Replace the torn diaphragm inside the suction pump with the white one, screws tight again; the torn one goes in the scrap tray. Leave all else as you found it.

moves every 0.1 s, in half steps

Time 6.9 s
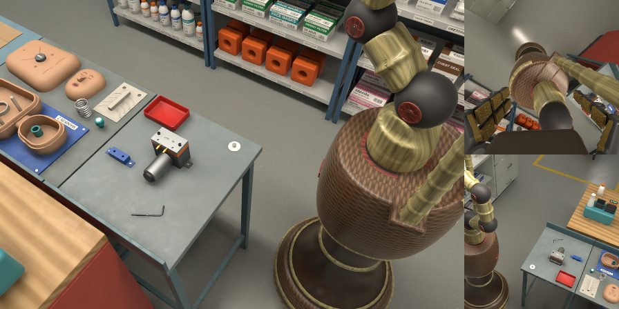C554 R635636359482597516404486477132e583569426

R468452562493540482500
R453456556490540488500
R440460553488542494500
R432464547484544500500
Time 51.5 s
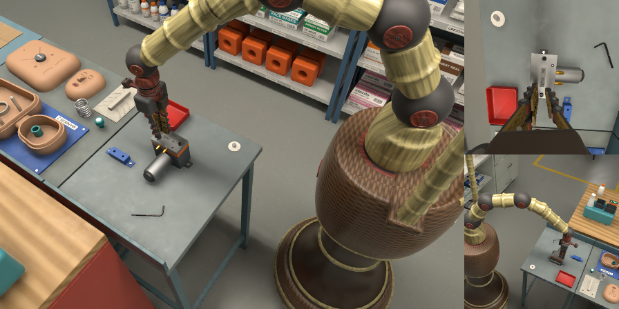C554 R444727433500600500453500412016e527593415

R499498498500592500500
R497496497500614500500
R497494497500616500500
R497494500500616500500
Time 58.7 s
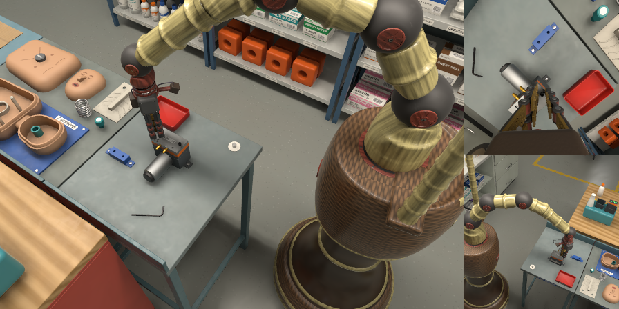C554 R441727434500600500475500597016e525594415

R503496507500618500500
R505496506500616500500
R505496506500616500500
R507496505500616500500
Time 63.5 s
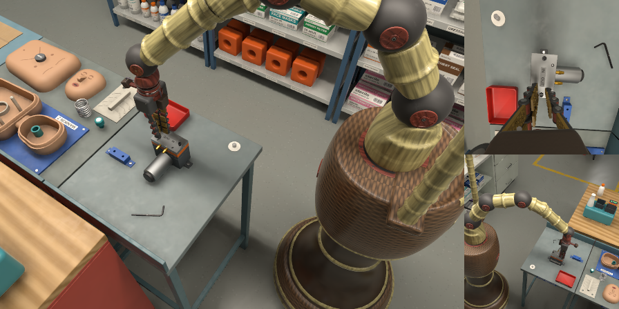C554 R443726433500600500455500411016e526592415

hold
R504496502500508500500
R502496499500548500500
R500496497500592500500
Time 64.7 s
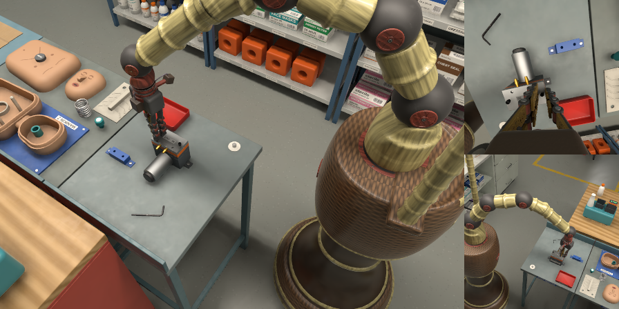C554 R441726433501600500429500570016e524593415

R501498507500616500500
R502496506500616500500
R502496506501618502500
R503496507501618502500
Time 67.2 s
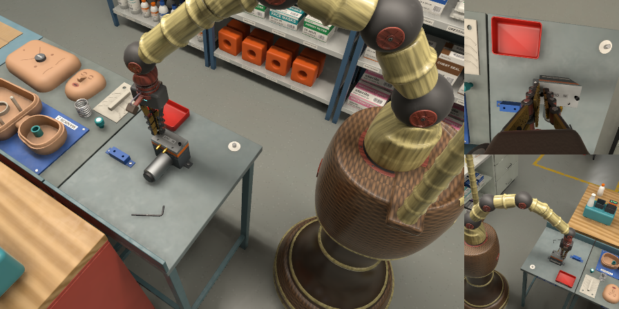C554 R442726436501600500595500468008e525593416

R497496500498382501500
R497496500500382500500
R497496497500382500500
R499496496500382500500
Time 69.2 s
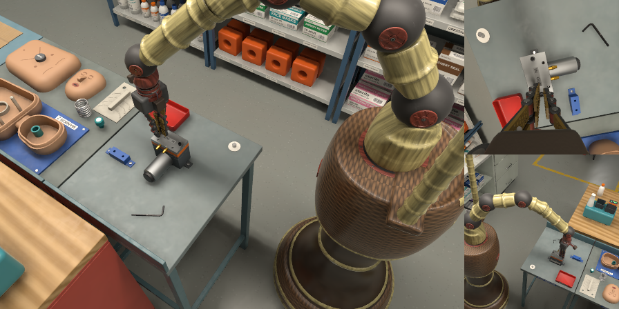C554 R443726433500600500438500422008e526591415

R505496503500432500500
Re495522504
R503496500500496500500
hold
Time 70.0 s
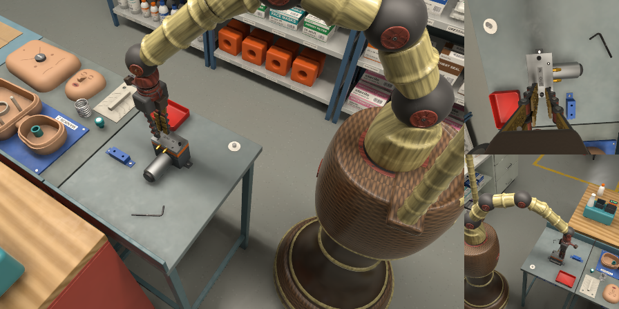C554 R443726433500600500435500424016e526592415

R497496497500614500500
R499496498500616500500
R497496500500616500500
R497496500498618501500
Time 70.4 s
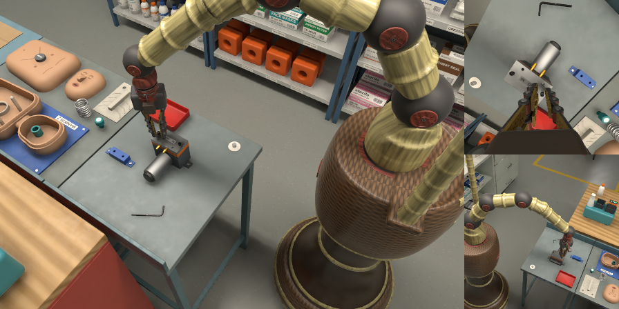C554 R442726433500600500400500501016e525593414

R496496501498618501500
R497496503500616500500
R498496504500616500500
R498496504500616500500
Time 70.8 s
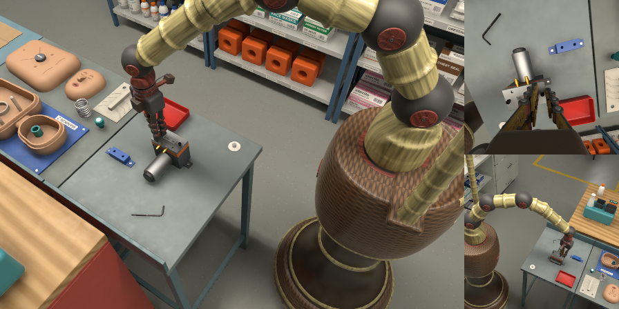C554 R441726433500600500436500577016e525593415

R499496506500616500500
R501496507500618500500
R502496509500618500500
R503496507500616500500
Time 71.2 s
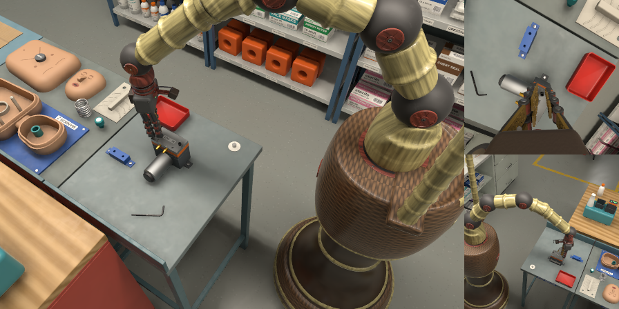C554 R440726434500600500519500598016e524594415

R505498506500616500500
R507496505498616501500
R508496507498618501500
R509496505500618500500
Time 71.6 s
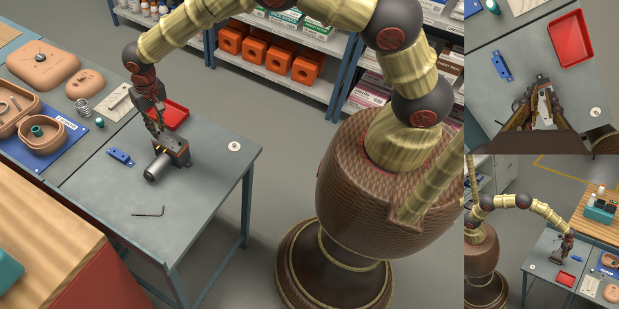C554 R441726435500600499581500558016e525594416

R510498502500616500500
R508496501500616500500
R508496501500616500500
R508496501500616500491
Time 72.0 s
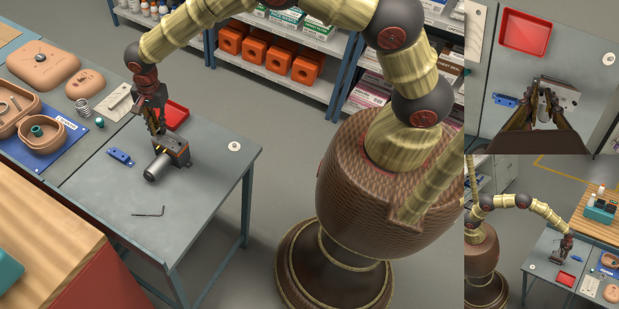C554 R442726435500600500597500475016e525593416

R509496498500618500500
R506494498500610500500
R503496497500568500500
R503496500500524500500
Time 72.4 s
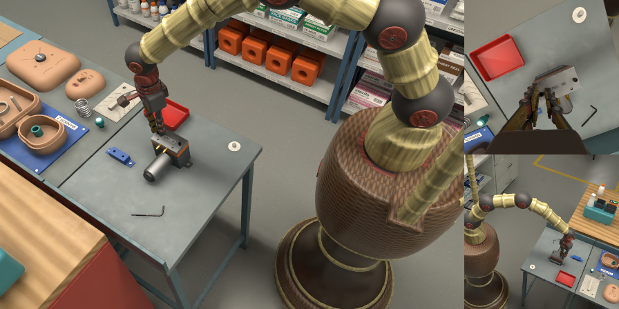C554 R443726435501600500555499416011e526592416

hold
hold
hold
R504496499501500502497
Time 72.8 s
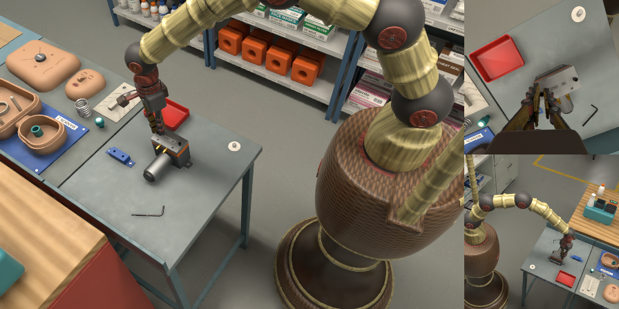C554 R443726435501600500555499416008e526592416

hold
hold
R501496502499454498500
R500496503499406498500
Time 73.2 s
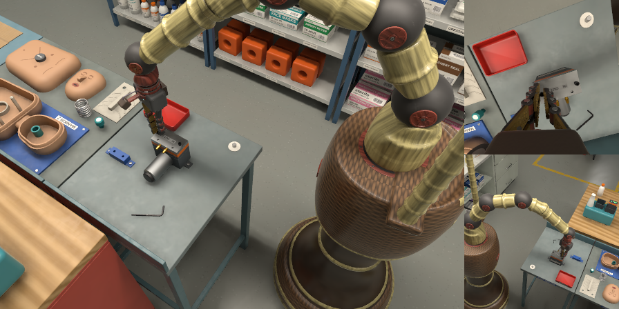C554 R443726435500600500565500424008e526592416

R500496503500388500500
R498496501498388501500
R498496501500388500500
R497496500500386500500
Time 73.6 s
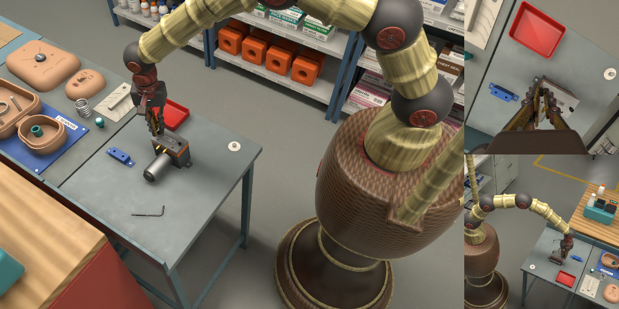C554 R442726436500600500600500507008e525593416

R497496497500386500500
R497496497500388500500
R499496496500388500500
R501496494498388501500
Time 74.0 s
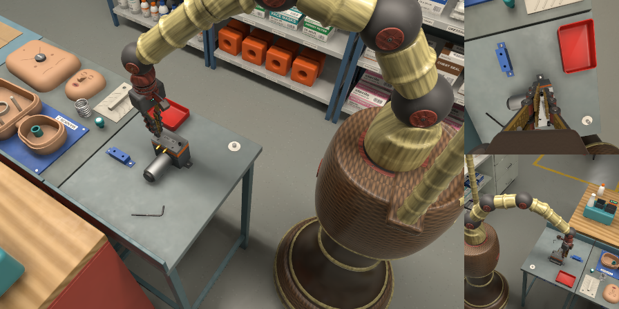C554 R441726435500600500561500579008e525593415

R501496494499388498500
R502496493499388498500
R504496492500388500500
R505496493498388501500
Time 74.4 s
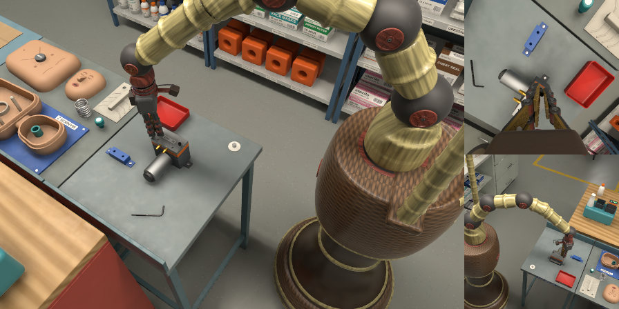C554 R440726434500600500482500598008e524593415

R507496492500388500500
R508496494500388500500
R509496495499388498500
R509496495499388498500
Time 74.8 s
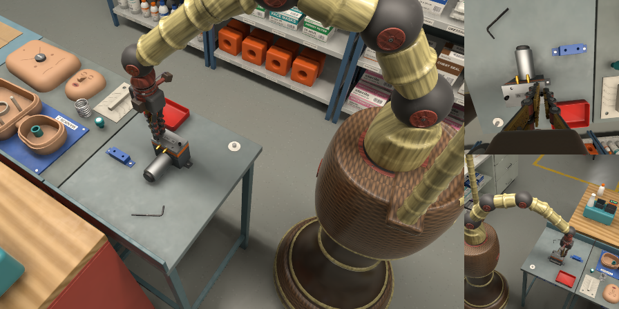C554 R441726433500600500415500552008e525593415

R510496497500388500500
R512496498500388500500
R510496500500388500500
R511496501500388500500
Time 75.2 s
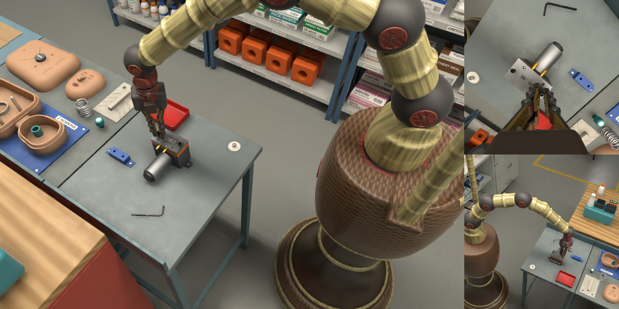C554 R442726433499600500402499482008e526592414

R510496502502388499500
R510496502502396499508
R507496502500434500500
R504498502499476498500
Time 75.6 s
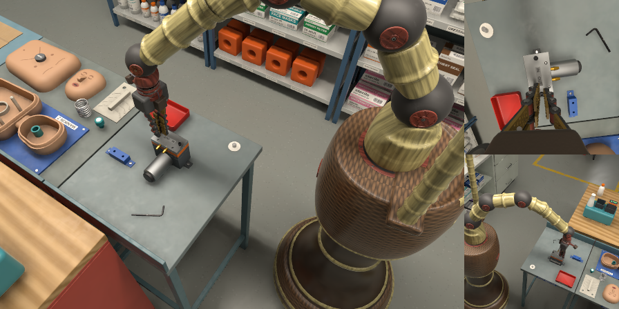C554 R443726433500600500436500423008e526591415

hold
R501496502500500500500
hold
hold
hold
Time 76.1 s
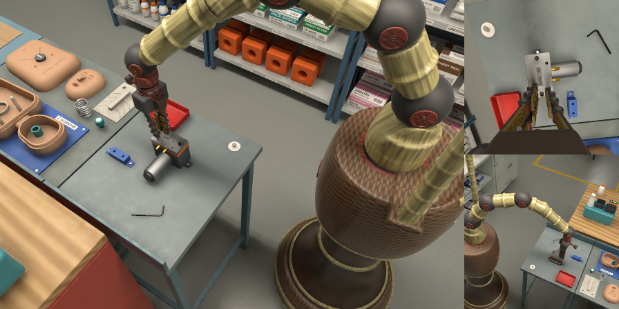C554 R443726433500600500438500422016e526592415

R506484498500514500540
R507474497500528500540
R511478494501548502540
R515492493501564502540
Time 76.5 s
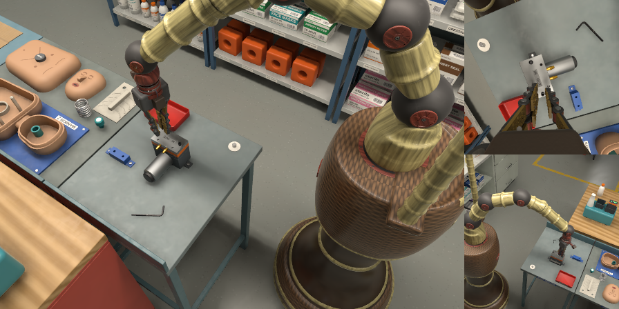C554 R444723432500600500423500436016e528589414

R515496493498572501540
R515498493497572500540
R515498493500572500540
R517496492500574500540
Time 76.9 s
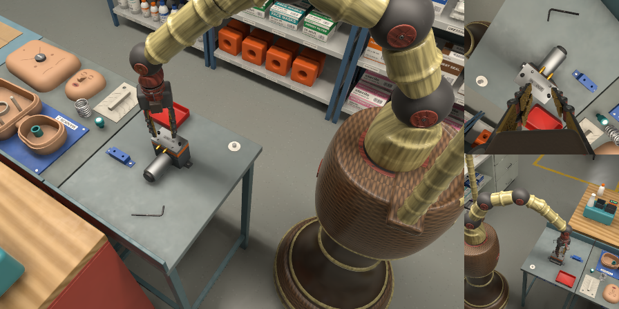C554 R447723431500600500401500485045e529588413

R517494492500574500540
R515496493500574500540
R515498493500572500540
R515498493498568501540
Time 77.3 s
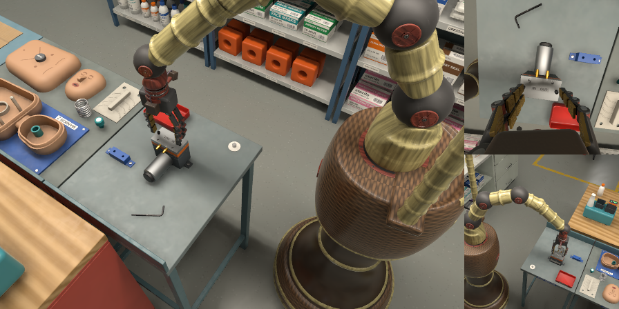C554 R450723429500600500408500539081e531586412

R510496497498542501538
R506494501500514500500
Re493518501
hold
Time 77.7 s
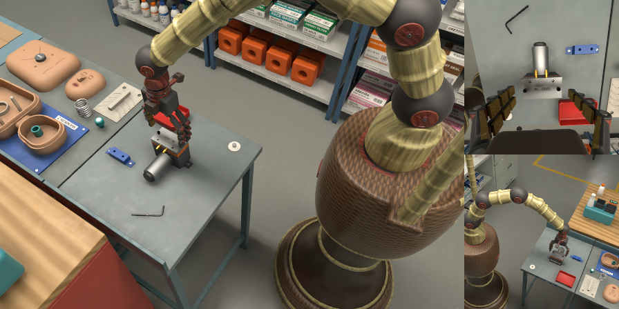C554 R451723428500600500417500556119e532586412

R503498500
hold
R503496500
hold
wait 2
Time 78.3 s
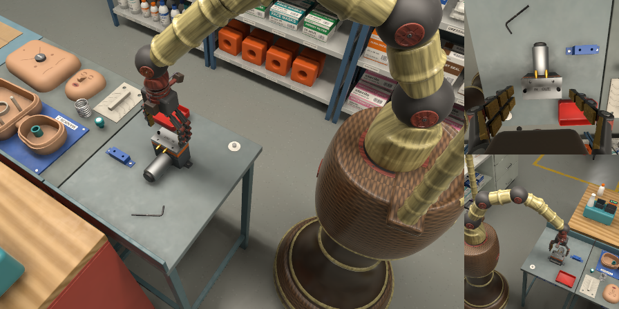C554 R451723428500600500417500555119e532586412

R501512502
R501528502
R501540502499502498500
R501540502
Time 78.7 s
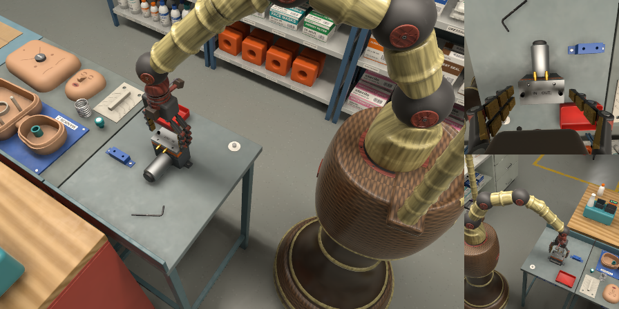C554 R450730428501600500417501556119e529589412

R503532500
R504522499
R503508500
hold
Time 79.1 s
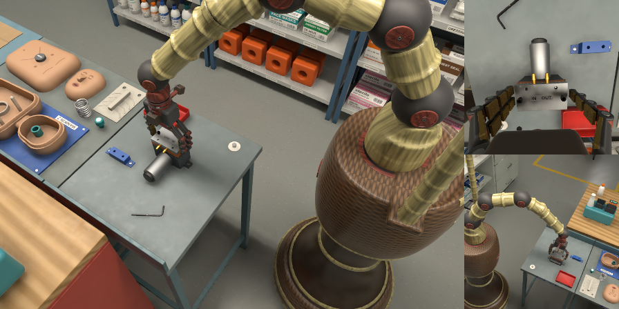C554 R451734428500600500417500556119e527593413

hold
R504498502500500500477
hold
R503496500
hold
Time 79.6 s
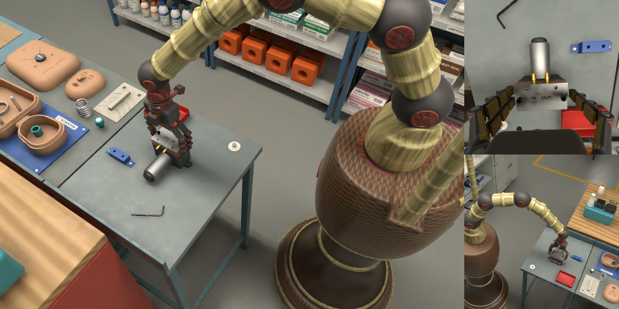C554 R451734428501600500417501556119e527593413

hold
hold
hold
hold
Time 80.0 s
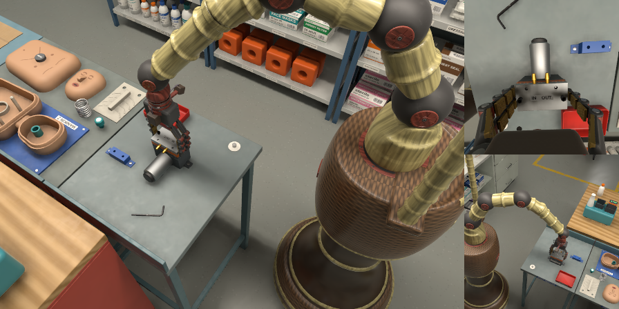C554 R451734428501600500417501556104e527593413

hold
hold
R503496500498500501490
R503494500
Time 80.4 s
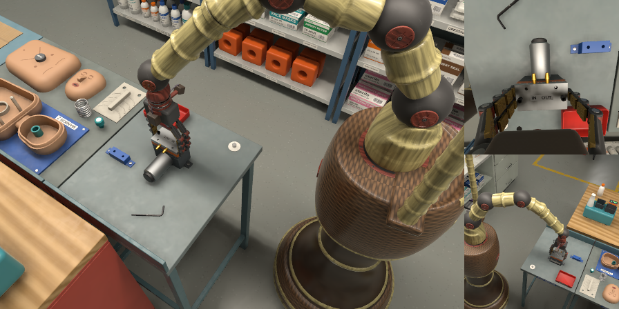C554 R451734428500600500417501556103e527593413

R501490502
R501486502
R503484500
R504486502501500502500
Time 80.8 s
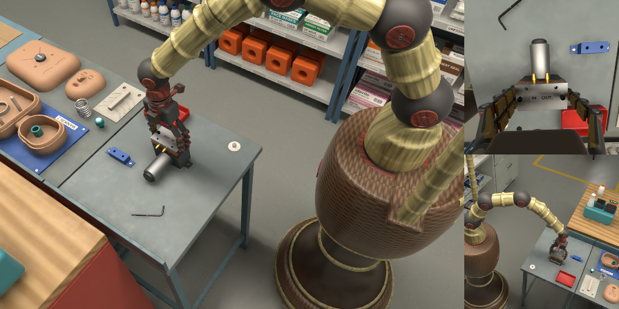C554 R451733428500600499417501556103e528592413

R504486502
R501482502
R501478502
R501476502
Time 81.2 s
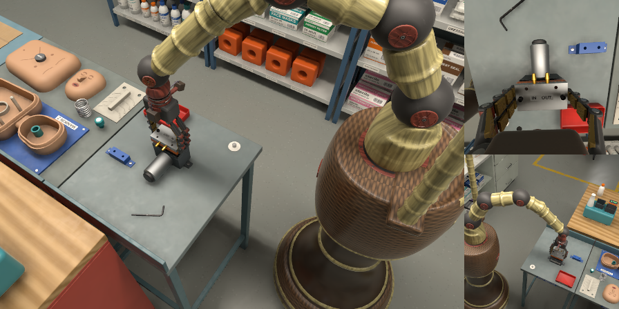C554 R451730428500600500417500556103e529590413

R503478500
R503482500
R503486500
hold
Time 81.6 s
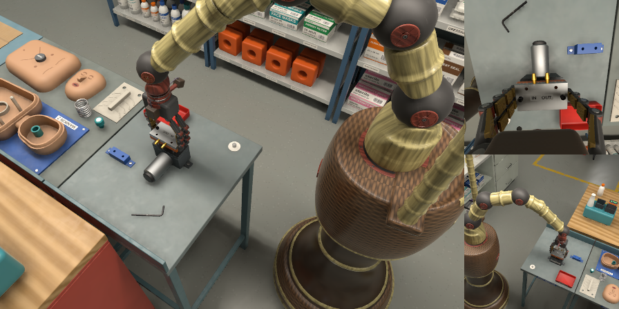C554 R451728428500600500417500556103e530589412

hold
hold
R526480520
R551468541
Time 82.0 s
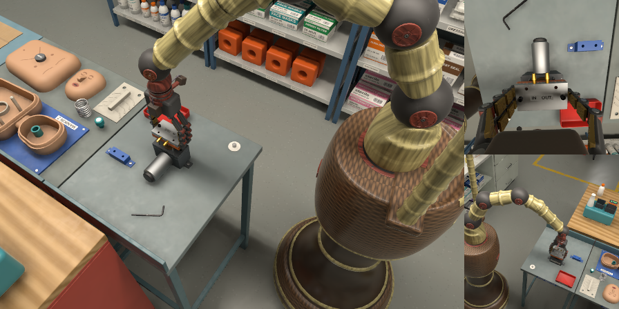C554 R453726431500600500417500556103e531587413

R567474554500500500500
R572496558
R560526549
R544550539
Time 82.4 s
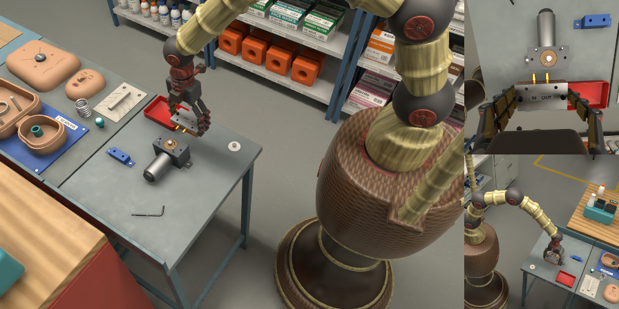C554 R467728442500600500417500556103e538583419

R525572521
R509578508
R503570500
R504554499
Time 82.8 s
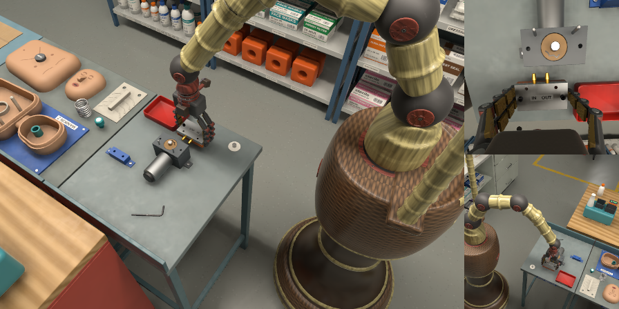C554 R469745444501600500417501556103e533592422

R503536500
R503524500
R503514500
R503508500
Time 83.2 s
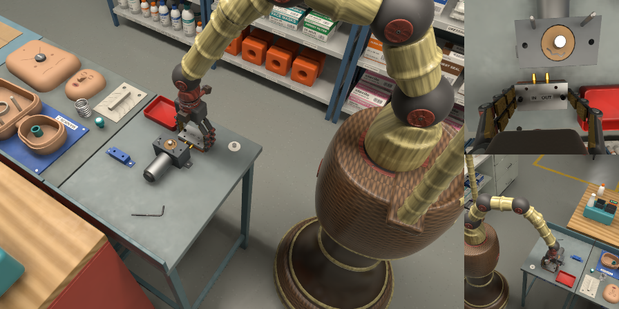C554 R469750444500600500417500556103e530596423

R503504500
R503502500500500500516
hold
hold
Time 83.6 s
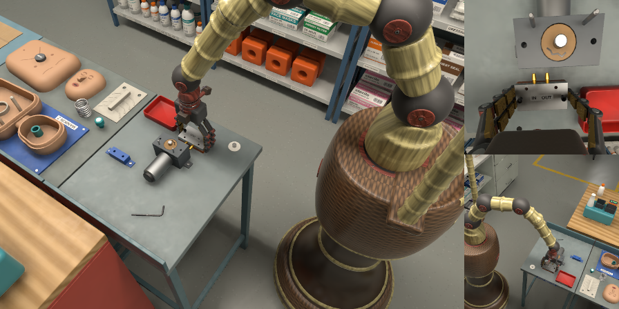C554 R469751444500600500417500556103e529597423

hold
hold
hold
hold
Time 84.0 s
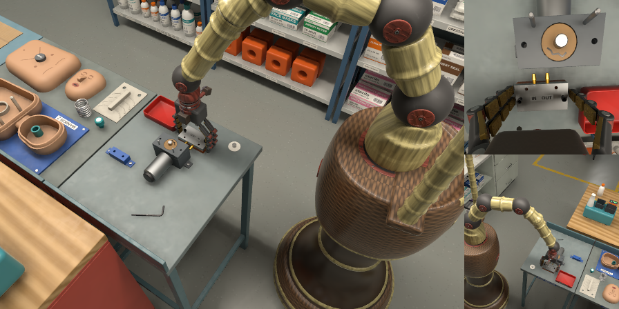C554 R469751444500600500417500556119e529597423

hold
hold
R501496502
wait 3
R503448500
R503400500500500500460
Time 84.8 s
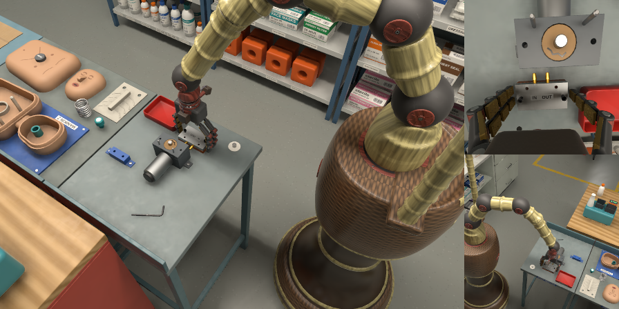C554 R469748444501600500417500556119e531595423

R499376498500508500460
R498390491500524500460
R481426482500552500500
R469468474499576498500
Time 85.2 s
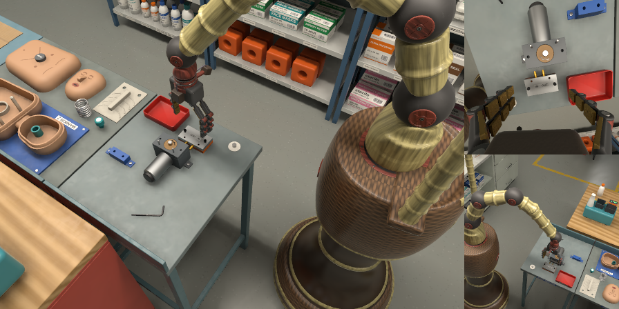C554 R467726442499600501430499571117e539582419

R463492470499586498460
R465496472500588500460
R469492471498588501460
R471492470500588503460
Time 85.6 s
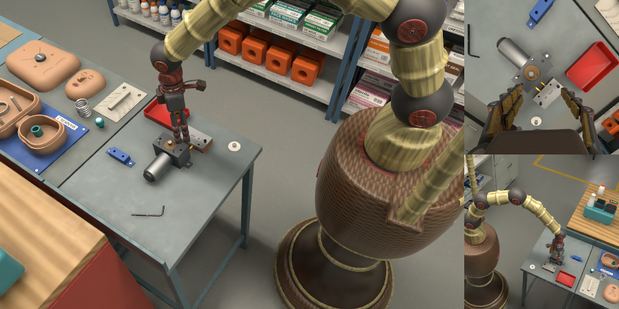C554 R459726436501600500480500598088e534585415

R470492473500582503460
R473494476498572501460
R481496482500556500460
R487496487500542500467
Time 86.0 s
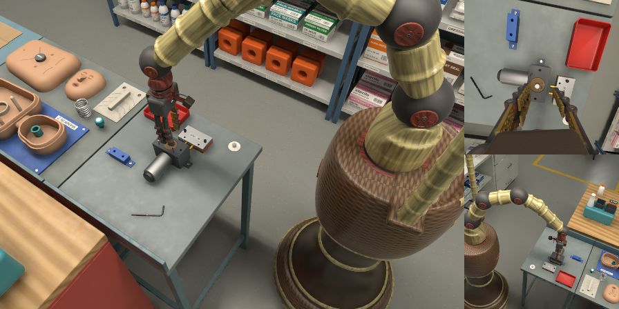C554 R453725430501600501541499591047e531587413

R490496490498530501500
R495496494498520501500
hold
hold
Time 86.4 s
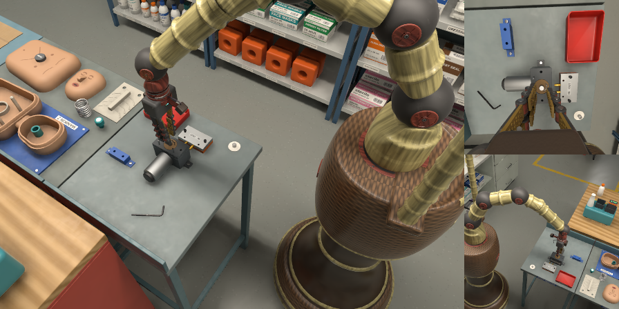C554 R451725428500600500555500584023e530587412

R503496500500500500500
hold
hold
hold
hold
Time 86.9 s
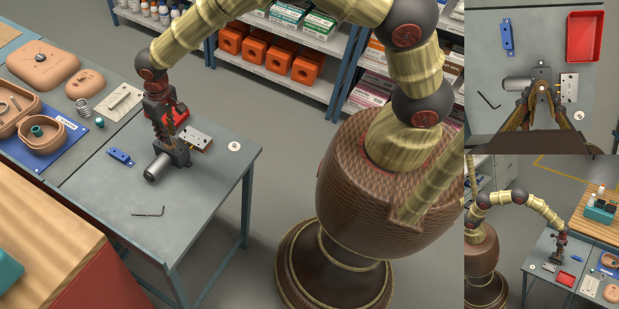C554 R451725428501600500555500583023e530587412

R504502502
R503510503
R503522503500500503500
R503528503
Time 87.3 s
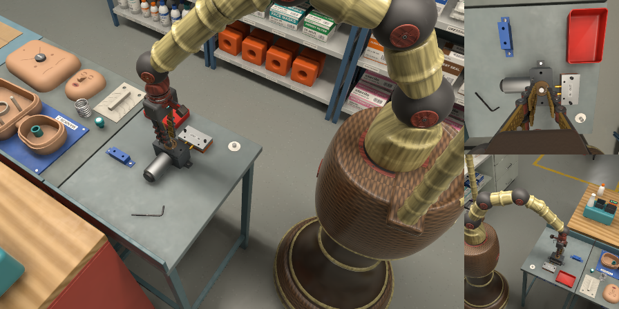C554 R451729429500600500555500584023e529589412

R504526502
R503518500
hold
R503498500
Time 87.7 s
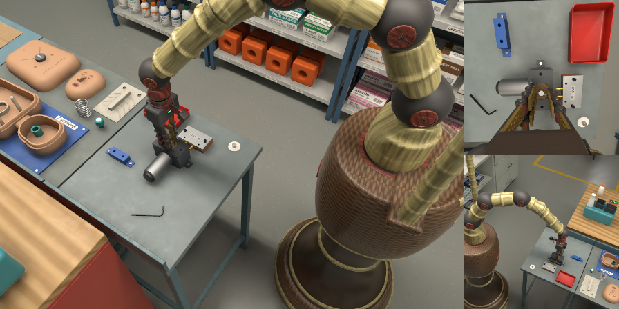C554 R451733429500600500555500583023e528591413

hold
R503496500500500500486
hold
hold
hold
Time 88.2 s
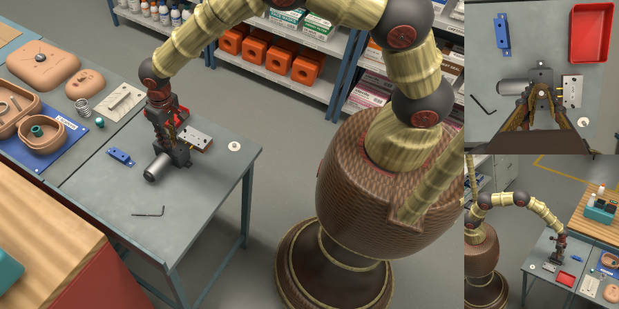C554 R451733429500600500555500584022e528591413

hold
hold
hold
hold
